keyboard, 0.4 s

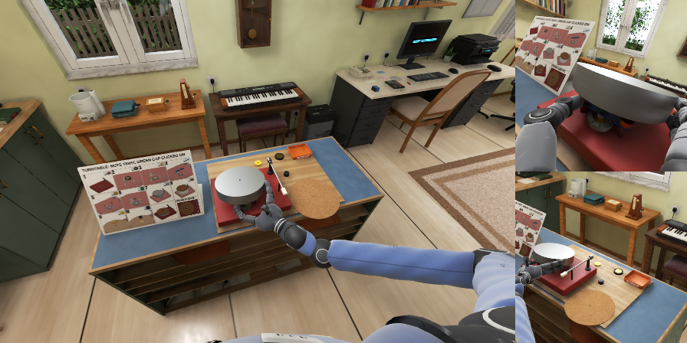R -52 712 512, -68 21 70, 69 -14 71, 139, tips 0 -43 181, 15 120 159, -15 117 161. Base. Head -7 46. Camera 1680, 0 72 70, 100 1 0

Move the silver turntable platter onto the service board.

> r4 s1 k2 x14
